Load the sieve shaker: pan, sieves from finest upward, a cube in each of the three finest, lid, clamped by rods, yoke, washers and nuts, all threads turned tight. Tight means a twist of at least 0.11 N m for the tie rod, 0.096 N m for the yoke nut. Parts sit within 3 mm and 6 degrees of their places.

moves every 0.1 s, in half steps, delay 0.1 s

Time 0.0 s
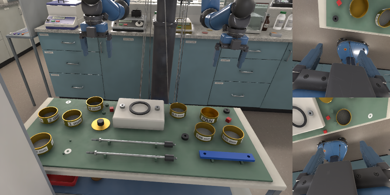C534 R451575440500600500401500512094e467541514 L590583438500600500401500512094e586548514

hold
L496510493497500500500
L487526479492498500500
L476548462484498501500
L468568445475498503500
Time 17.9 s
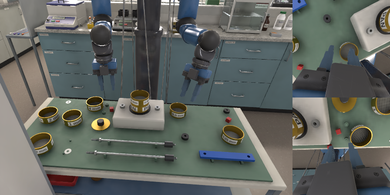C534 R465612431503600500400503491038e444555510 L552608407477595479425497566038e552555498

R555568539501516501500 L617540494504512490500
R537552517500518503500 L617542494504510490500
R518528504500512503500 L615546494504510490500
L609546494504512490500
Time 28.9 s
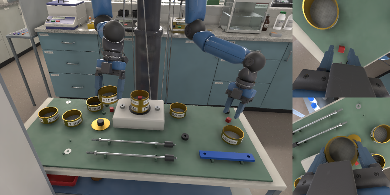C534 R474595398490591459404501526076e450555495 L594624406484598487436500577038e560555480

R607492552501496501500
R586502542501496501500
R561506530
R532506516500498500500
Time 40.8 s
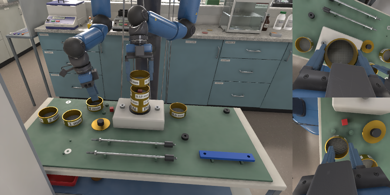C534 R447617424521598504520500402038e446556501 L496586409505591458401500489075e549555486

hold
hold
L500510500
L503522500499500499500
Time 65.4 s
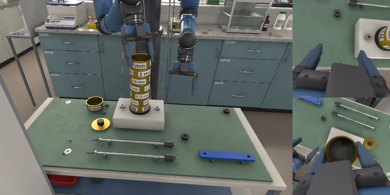C534 R498570409518591462411499455088e452555492 L541609421489582444402500518094e561545531

hold
R500494500 L496498501
R500476500 L477500508501506499500
R500456500 L455502517506512500500
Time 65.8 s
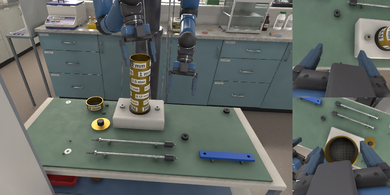C534 R498569409518591463411500455094e453555491 L540608421489582444402500519094e563545531

R500440500 L426504528508516500500
R492434497500502497500 L401504536511522500500
R456452493499506493500 L388504540513526502500
R417480490496512490460 L385504540513526502500
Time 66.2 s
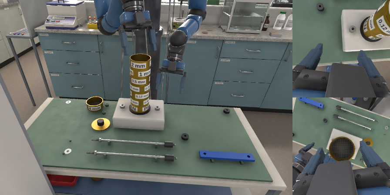C534 R496556409520590462410501456094e455554486 L522609428482586452405498532094e576547521

R393502488494514489460 L380504537511530503500
R383514486496512490460 L378502533508534503500
R383524486496512496500 L378502525507536501500
R386532486496512499460 L380504515504540501500
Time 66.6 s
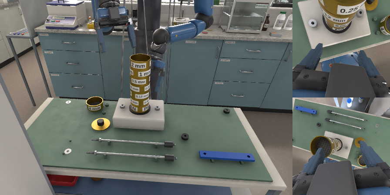C534 R472557406523587457407507465083e448555494 L496610436471588463415495553094e574552505

R390540485493512501500 L380506503500544503500
R391546484491510503500 L381508491497548503500
R391548484493510504500 L381512479496550504500
R391548484491510506500 L383516472493552507500
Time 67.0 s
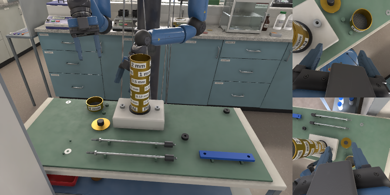C534 R448566403519585451404505472050e446556500 L470612436460588474438494578094e558555493

R391550484491510506500 L387522465489552508500
R395548485493510504500 L396526462489550508500
R417536487494508503500 L421524468491540508500
R443524491496504504500 L448518478493528507500
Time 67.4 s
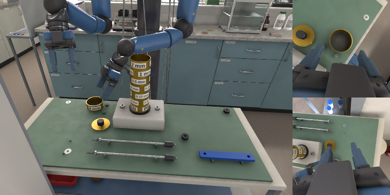C534 R425576400513583446402502478050e446556501 L446617429447584485471498596094e541554481

R473512496 L475510489496514504500
R493504499499502501500
hold
L503498500499500501500
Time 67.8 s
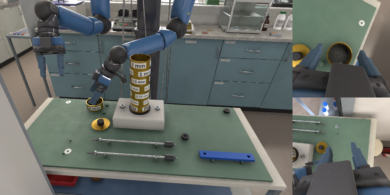C534 R419579399512582444402500480050e445555500 L441619427444582489480500598094e538554479

hold
R500500500
L499502499
L500516500
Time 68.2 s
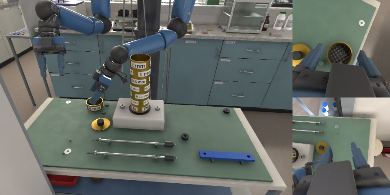C534 R419579399511582444402500480050e445555500 L441619427444582488480500598094e538554479

L501532501
L501542501
L501542501501500501500
L500534500
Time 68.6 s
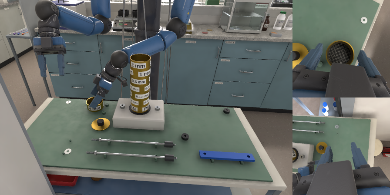C534 R419578399511582444402500480050e445555500 L441626428444582488480500598094e536553478

L500522500501500499460
L500510500499500499460
L500502500500500500460
L501500501
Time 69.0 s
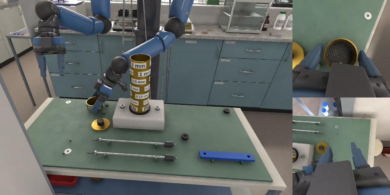C534 R419579399511582444402500480050e445555500 L441631428444582489480500598088e535553477

L500498500500500500460
L500498500500500500490
L500496500500500500490
L504476499500500500490
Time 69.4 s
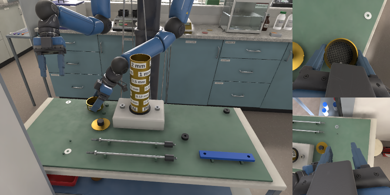C534 R419579399511582444402500480050e445556500 L441630427444582489480500598076e535553477

L510450496499498499500
L523420492497494497500
L535398488497490497500
L541386485496490499500
